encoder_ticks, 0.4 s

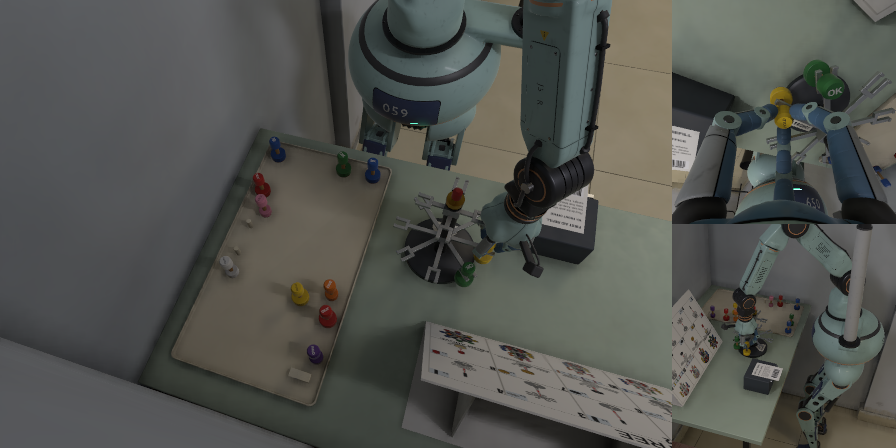R joints -35 37 115 -16 30 139, 358 229 874, -1 -11 -99, -2 -99 11, 18, tips 0 -17 146, 14 8 147, -15 9 146. Torso joints 313. Base. Camera 770 129 1677, -41 -20 -89, -32 95 -7
1655,2464,3352,1869,2389,3635,18,0,-17,146,14,8,147,-15,9,146,313,0,0,2048

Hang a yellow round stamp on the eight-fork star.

1655,2464,3352,1870,2390,3634,18,0,-18,146,15,9,147,-16,9,146,313,0,0,2048
